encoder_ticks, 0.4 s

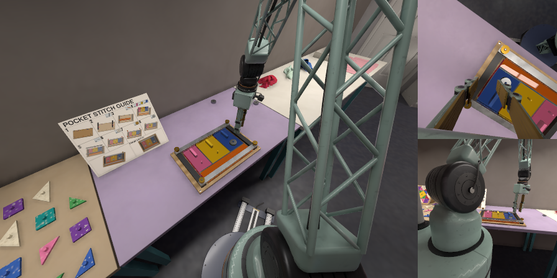R joints 12 31 121 0 28 117, 648 -127 103, -1 0 -100, -77 63 1, 58. Torso joints 37. Base. Head -13 48. Camera 57 192 705, 66 -15 -74, -23 -97 0
2181,2404,3424,2051,2371,3383,58,37,0,0,2048,1898,2590

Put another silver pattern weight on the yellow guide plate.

2224,2456,3290,2044,2449,3346,58,37,0,0,2048,1898,2590
